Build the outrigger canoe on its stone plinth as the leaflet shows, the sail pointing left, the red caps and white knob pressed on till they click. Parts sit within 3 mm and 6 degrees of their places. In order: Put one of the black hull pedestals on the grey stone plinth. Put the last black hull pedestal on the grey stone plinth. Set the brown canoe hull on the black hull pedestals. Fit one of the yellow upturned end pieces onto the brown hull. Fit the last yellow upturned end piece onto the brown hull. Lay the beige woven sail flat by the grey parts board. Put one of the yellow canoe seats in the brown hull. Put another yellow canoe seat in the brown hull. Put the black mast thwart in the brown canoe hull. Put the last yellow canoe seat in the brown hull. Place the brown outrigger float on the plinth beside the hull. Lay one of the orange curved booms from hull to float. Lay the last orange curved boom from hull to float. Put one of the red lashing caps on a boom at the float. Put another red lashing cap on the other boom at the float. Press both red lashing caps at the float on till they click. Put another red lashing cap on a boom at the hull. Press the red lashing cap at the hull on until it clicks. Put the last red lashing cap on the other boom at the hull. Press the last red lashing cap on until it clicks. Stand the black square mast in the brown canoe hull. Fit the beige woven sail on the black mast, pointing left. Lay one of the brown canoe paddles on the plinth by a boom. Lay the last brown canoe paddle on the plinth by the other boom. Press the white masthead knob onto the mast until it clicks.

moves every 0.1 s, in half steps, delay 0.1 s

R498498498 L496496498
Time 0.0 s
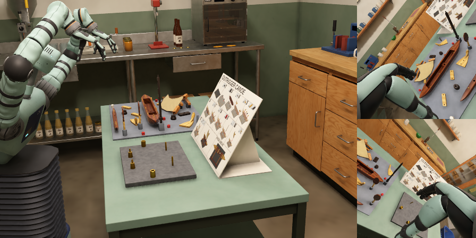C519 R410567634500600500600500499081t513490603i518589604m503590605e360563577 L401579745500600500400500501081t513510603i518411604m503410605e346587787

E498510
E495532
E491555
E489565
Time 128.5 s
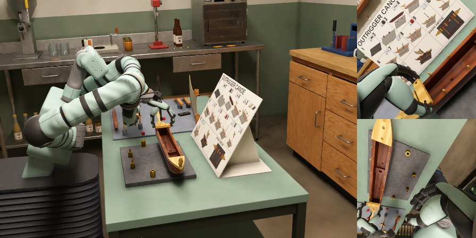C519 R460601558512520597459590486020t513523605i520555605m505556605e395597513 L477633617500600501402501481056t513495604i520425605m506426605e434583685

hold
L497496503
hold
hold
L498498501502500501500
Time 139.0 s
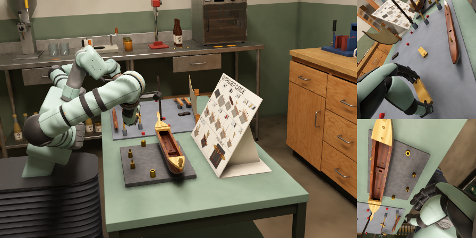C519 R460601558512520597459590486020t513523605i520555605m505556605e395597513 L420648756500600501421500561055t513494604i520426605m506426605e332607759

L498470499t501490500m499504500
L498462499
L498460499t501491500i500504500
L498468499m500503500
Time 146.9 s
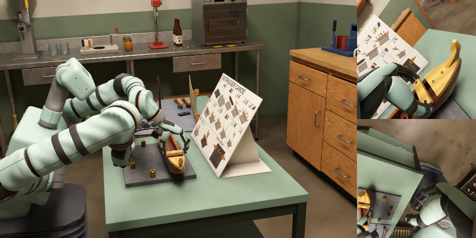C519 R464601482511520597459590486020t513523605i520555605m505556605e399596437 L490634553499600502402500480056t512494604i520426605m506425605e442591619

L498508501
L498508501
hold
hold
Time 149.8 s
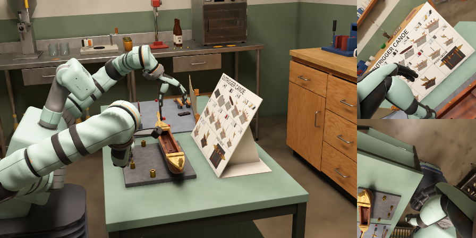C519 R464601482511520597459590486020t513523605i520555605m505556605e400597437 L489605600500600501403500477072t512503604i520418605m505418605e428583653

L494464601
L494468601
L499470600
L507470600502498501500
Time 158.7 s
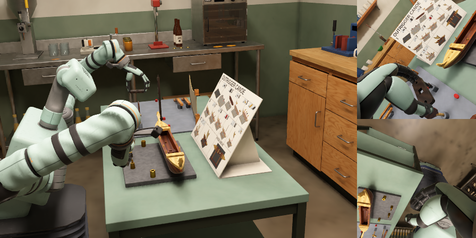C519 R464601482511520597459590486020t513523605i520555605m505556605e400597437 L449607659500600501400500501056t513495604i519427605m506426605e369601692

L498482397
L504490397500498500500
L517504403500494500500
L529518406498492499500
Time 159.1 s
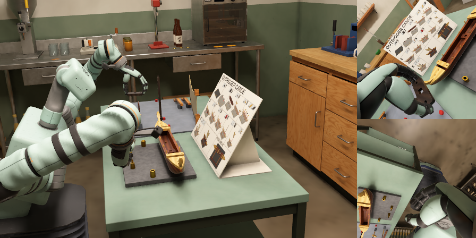C519 R464601482511520597459590486020t513523605i520555605m505556605e400597437 L450605636500600501400500501056t513495604i519427605m506426605e387598690

L539528414498490499500
L544532417498488499500
L548534418498486499500
L550532419499486498500
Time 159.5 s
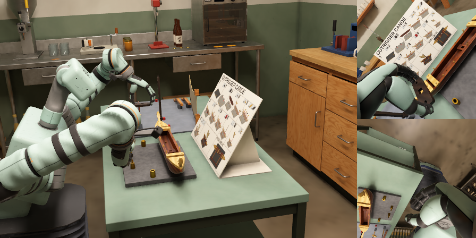C519 R464601482511520597459590486020t513523605i520555605m505556605e400597437 L460611617499600501400499492056t513495604i519427605m506426605e407594681

L550530419499488498500
L548530418498488499500
L548530418498490499500
L548530418499492498500e566514422
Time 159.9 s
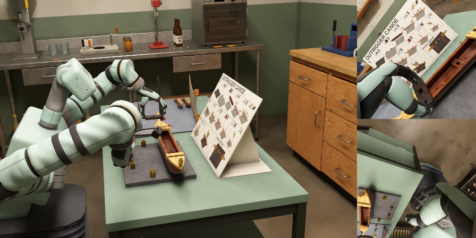C519 R464601482511520597459590486020t513523605i520555605m505556605e400597437 L473620597499600502402499481056t513495604i519427605m506426605e428591662

L548530418499494498500e563522419
L547530422
L539528433
L530530449
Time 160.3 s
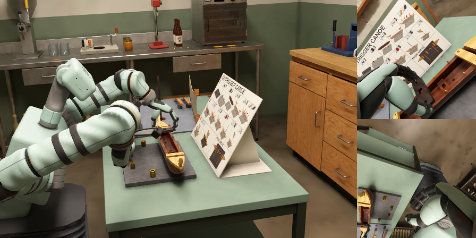C519 R464601482511520597459590486020t513523605i520555605m505556605e399596437 L483626579499600502402500479056t513495604i519427605m506426605e439594645

L517530472
L505526491
L500514500
hold
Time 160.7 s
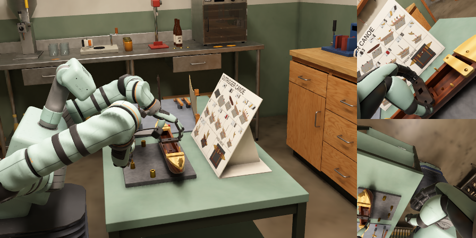C519 R464601482511520597459590486020t513523605i520555605m505556605e399596437 L486632575500600501402500479056t513495604i519427605m506426605e442598641

L498498501
hold
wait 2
L498496506
Li501504501m499503500
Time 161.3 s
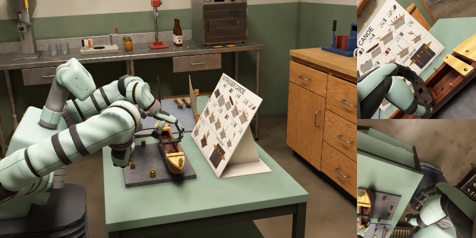C519 R464601482511520597459590486020t513523605i520555605m505556605e399596437 L486632575500600501402500479056t513495604i519427605m506426605e442598642

hold
L498498501
hold
hold
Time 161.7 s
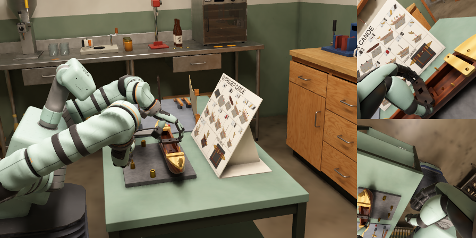C519 R464601482511520597459590486020t513523605i520555605m505556605e399596437 L486632576500600501402500479056t513495605i521426606m505426606e442598642

L497498503496500499500
L494502505493500496500
L495504503
L498506501498498499500
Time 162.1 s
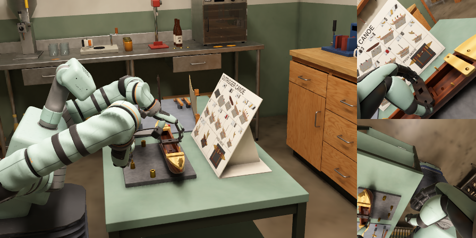C519 R464601482511520597459590486020t513523605i520555605m505556605e399596437 L485633576502600498402501479056t513495605i521426606m505426606e441599643

L498506501
L498506501
L498506501
L498506501
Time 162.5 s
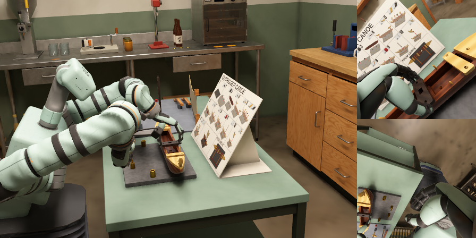C519 R464601482511520597459590486020t513523605i520555605m505556605e399596437 L485635576501600498402501478056t513495605i521426606m505426606e442600644

Li499505500
hold
L498498501
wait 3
Lt500496500i500502500m500502500
Lt500499500i500500501m500501500
Lt500501500i500499500m500499500
Lt500502500i500499500m500498500
Lt500502500i500498500m500497500
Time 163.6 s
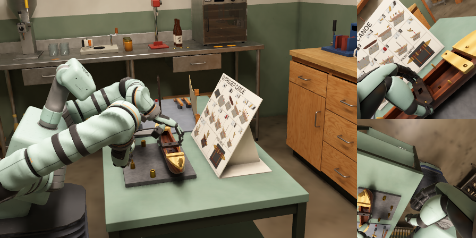C519 R464601482511520597459590486020t513523605i520555605m505556605e400596437 L486636576501600498402501478060t513497604i520424606m505424606e442601644

Lt500503500i500497500m500497500
Lt500505500i500495500m500496500
Li500497500
Li500498499
hold
L498488501
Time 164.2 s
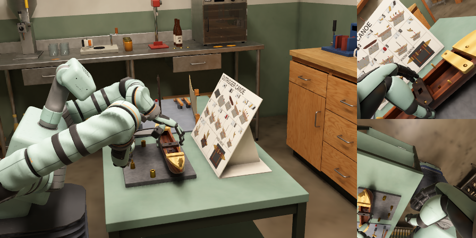C519 R464601482511520597459590486020t513523605i520555605m505556605e399596437 L485636576501600498402501478069t512502604i520420606m505420606e442601644

L498474501i500499500e501498496
L493454508t500494500i500506500m500505499e494482500
L484432518500496500500t500488500i500512500m500511499e483462509
L468426536500492500500t500488500i500512500m500512500e470452522
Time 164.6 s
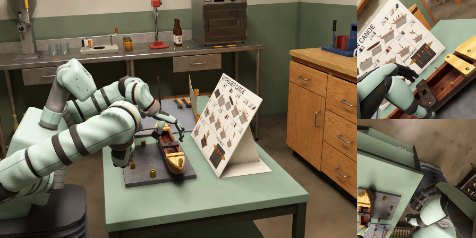C519 R465601482511520597459590486020t513523605i520555605m505556605e400597437 L485629577501600498403501478063t513499605i520423605m505423605e440595644

L451438558500490500500t500489500i500512500m500512500e462458543
L444454575500490500500t500496500i500505500m500505500
L443468585501490502500t500496500i500504500m500505500
L443476589501488502500t500497500i500502500
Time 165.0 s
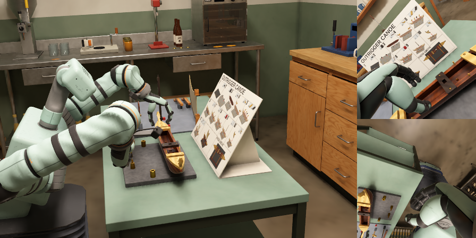C519 R464601482511520597459590486020t513523605i520555605m505556605e400597437 L476618587502600497404501472040t513488605i520436605m505435605e432588653

L447482591501488502500t500496500
L449486593501490502500i500502500e437504571
L452490596501490502500i500501500e435516570
L453494599501490502500i500499500e430520566
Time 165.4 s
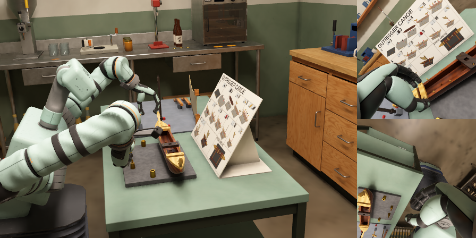C519 R464601482511520597459590486020t513523605i520555605m505556605e400597437 L463614610502600498407501463034t513484605i520438605m505438605e413587673

L455496599501488502500i500499500e425522561
L458496598501488502500
L461498599501490502500
L463496602501490502500
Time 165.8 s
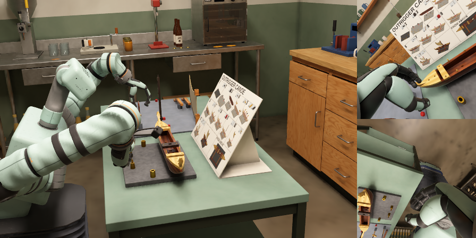C519 R464601482511520597459590486020t513523605i520555605m505556605e400597437 L455614628501600498410500457034t513484605i520437605m505438605e399590683

L465498602501490502500
L466498603502488501500
L466498603502488501500
L469498601502490501500
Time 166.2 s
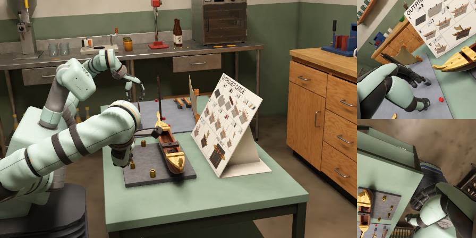C519 R464601482511520597459590486020t513523605i520555605m505556605e400597437 L447614650501600498414500450034t513484605i520437605m505438605e379597691

L473500603502490501500
L475502603502488501500
L475504601502488501500
L479506602502490501500e459518496
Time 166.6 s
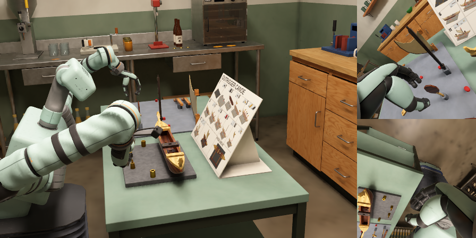C519 R464601482511520597459590486020t513523605i520555605m505556605e400597437 L441614673501600498418500443034t513484605i520437605m505438605e361602691

L481510603502490501500e470518497
L485514602502490501500e476514497
L489520599502490501500e482508497
L494530596502488499500e490508499
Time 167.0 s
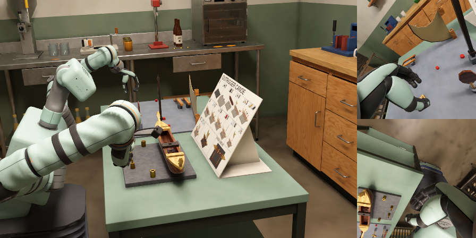C519 R464601482511520597459590486020t513523605i520555605m505556605e400597437 L437618698500600498423499436034t513484605i520437605m505438605e351606690

L497542593502488499500
L500556582502490501500
L502572568502490501500
L502576549502490499500
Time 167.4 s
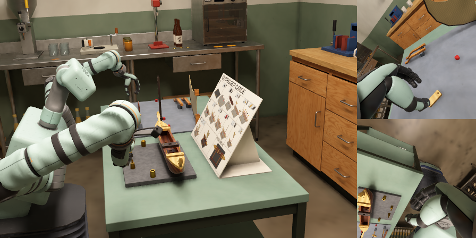C519 R464601482511520597459590486020t513523605i520555605m505556605e400597437 L436629718499600499428499430034t513484605i520437605m505438605e349607690

L501574525502492499500
L501562509502494499500e499508502
L502544501
L501524498
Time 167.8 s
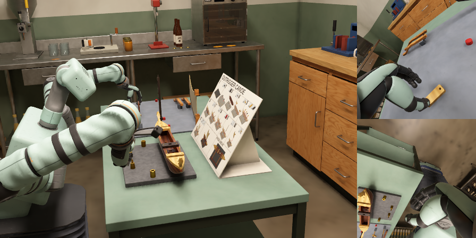C519 R464601482511520597459590486020t513523605i520555605m505556605e400597437 L437643723500600500432499427034t513484605i520437605m505438605e348608690

hold
hold
hold
L498498499
L498500499
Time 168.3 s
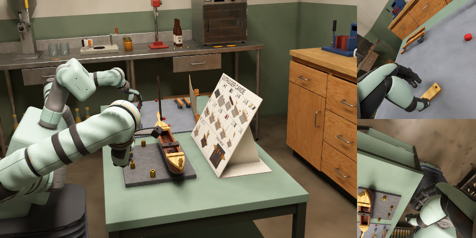C519 R464601482511520597459590486020t513523605i520555605m505556605e400597437 L437647723500600500432500426034t513484605i520437605m505438605e348608690

L498510499
L499522498
L499524498
L498522499
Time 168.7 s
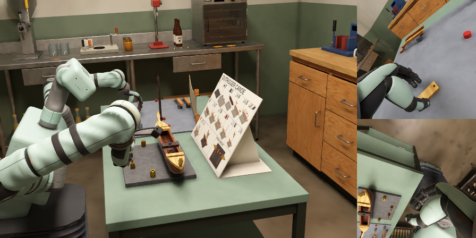C519 R464601482511520597459590486020t513523605i520555605m505556605e400597437 L437650723500600500432500426034t513484605i520437605m505438605e348608689

L498518499
L498510499
L498504499
hold
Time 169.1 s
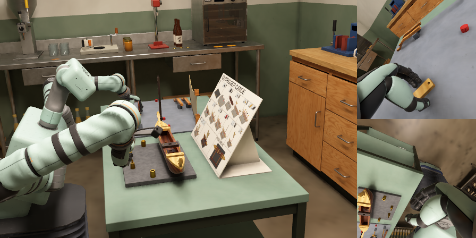C519 R464601482511520597459590486020t513523605i520555605m505556605e400597437 L437654723500600500432500426034t513484605i520437605m505438605e348608689

hold
Lt500495500i500505500m500505500
hold
Li500505500m500505500
Lt500495500i500505500m500505500
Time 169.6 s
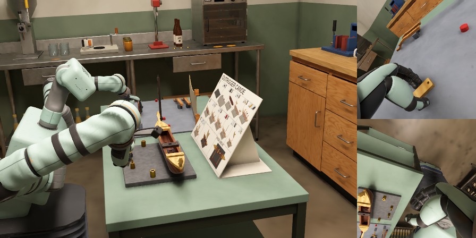C519 R464601482511520597459590486020t513523605i520555605m505556605e400597437 L437654723500600500432500426027t512481605i520441605m505442605e348608689

Lt500495500i500505500m500505500
Lt500495500i500505500m500505500
Lt500495500i500506500m500505500
Lt500499500i500506500m500505500
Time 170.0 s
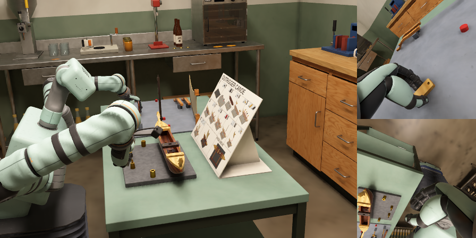C519 R464601482511520597459590486020t513523605i520555605m505556605e400597437 L437654723500600500432500426019t512478605i520446606m505447605e348608689

Lt501495499i500501499m500501499
Lt501491497i499502498m500502498
Lt501486496i499503498m500503498
Li499505498m500504498
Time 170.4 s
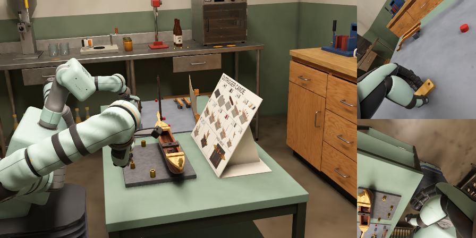C519 R464601482511520597459590486020t513523605i520555605m505556605e400597437 L437654723500600500432500426017t512477605i520448605m505448605e348608689

L498494499t501489497m500505498
L498488499
L498482499
L498478499
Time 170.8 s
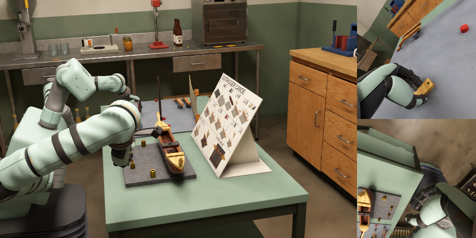C519 R464601482511520597459590486020t513523605i520555605m505556605e400597437 L437653723500600500432500426016t513476604i520448605m505448605e348608689

L498476499
L498476499
L500480500
hold
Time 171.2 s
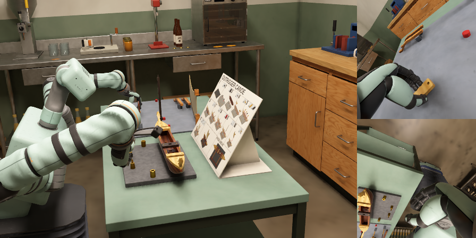C519 R464601482511520597459590486020t513523605i520555605m505556605e400597437 L437649723500600500432500426016t513476604i520448605m505448605e348608689

L498496499
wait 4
L499498498
hold
hold
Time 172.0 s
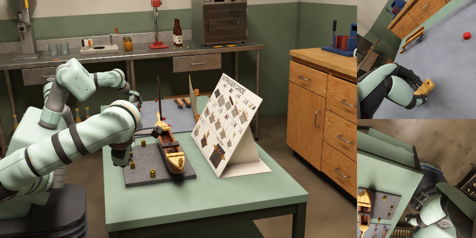C519 R464601482511520597459590486020t513523605i520555605m505556605e400597437 L437648723500600500432500426016t513476604i520448605m505448605e348608689

hold
R496492499e501490502 L496490499e504488499
R492476498501500498500e492464506 L496474499e502450494
R490458497e488440505 L494456498501500498500e503416490
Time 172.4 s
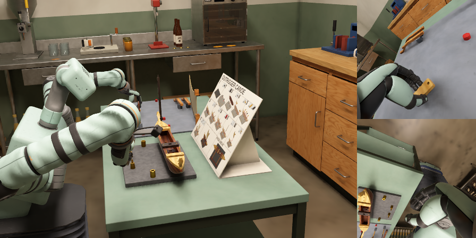C519 R464599482511520597460590486020t513523605i520555605m505556605e398593438 L437646723500600500432500426016t513476604i520448605m505448605e348603688

R490446497501500498500e491430501 L494444498e505406491
R494442498e498434499 L496440499e508414494
R500452500e501442498 L499452498e509432499
R502462501e501450496 L500464500e508444502
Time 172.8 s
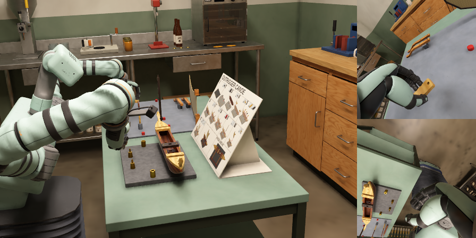C519 R462588482511520597461591486020t513523605i520555605m505556605e396582438 L436635722501600500432501426016t513476604i520448605m505448605e347588687

R502462501e501452496 L502464501e508448502
R502462501e503452497 L500462500e507452504
R502470499e504454495 L500470500e508458507
R502482499499502502500e505460497 L500484500499500502500e512466508
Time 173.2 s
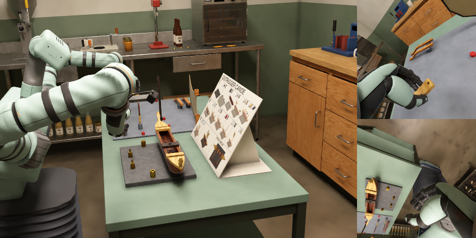C519 R464580482510520598460591486020t513523605i520555605m505556605e396568437 L437627723501600500432500427016t513476604i520448605m505448605e348573687

R504496501e506478500 L500498500e511484504
hold
hold
hold
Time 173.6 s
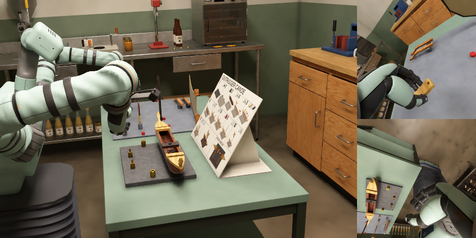C519 R465580482511520597459590486020t513523605i520555605m505556605e397565437 L437627723499600500432499426016t513476604i520448605m505448605e350571688

hold
L494472498501508498500
L492450498500516500500t501491498i499504499
L490428499500524500500t501492498
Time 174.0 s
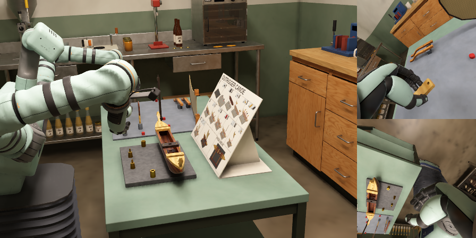C519 R464579482511520597459590486020t513523605i520555605m505556605e396565437 L437623723500600500429500429016t513476604i520448605m505448605e349570687

L487412500500532500500i499503499m500504498
L487408494501536498500t501493498
L485422481499536498500
L483456453498536499500
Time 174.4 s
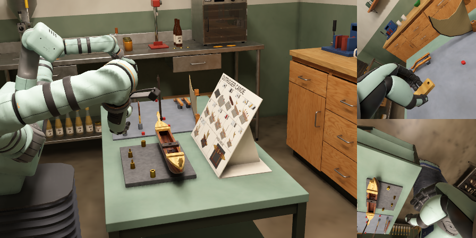C519 R464579482511520597459590486020t513523605i520555605m505556605e396565437 L434604721501600500413500451016t513476604i520447605m506448605e344567685

L484490422500536500500t500493499i500503500
L486504408500536500500m500503499
L487508404498536499500
L490510403498534499500e479502494
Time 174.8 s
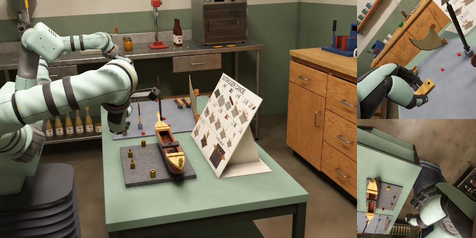C519 R464579482511520597459590486020t513523605i520555605m505556605e396565437 L432604705501600500403501474016t513477605i520447606m506448605e339564682

L492512403498534499500
L498512403498536501500
L502514404498536501500
L510516405498536499500
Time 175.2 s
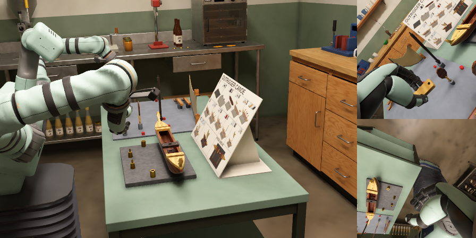C519 R464579482511520597459590486020t513523605i520555605m505556605e396565437 L432606684501600500400501500016t513477605i520447606m506448605e335564680

L517516405498536499500
L524520407498536499500
L529522411498536499500
L536524415498536499500
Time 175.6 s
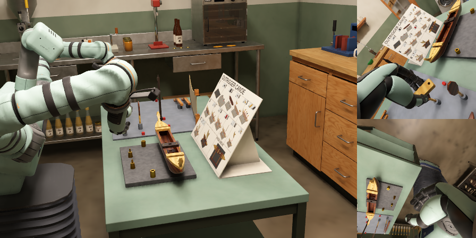C519 R464579482511520597459590486020t513523605i520555605m505556605e396565437 L438611661501600500405501531016t513477605i520447606m506448605e344568685

L544524417498536499500
L548524418500536500500
L551522422501536498500
L554520425499536498500e609552506
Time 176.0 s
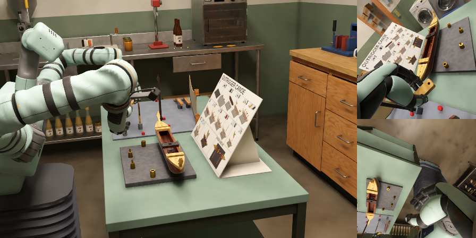C519 R464579482511520597459590486020t513523605i520555605m505556605e396565437 L447616645501600500415501553016t513477605i520447606m506448605e360576691

L554518425499536498500e608548495
R496498499 L555514423499536498500e610542481
L553510422501534498500e607542472
L551506422501534498500e604536461
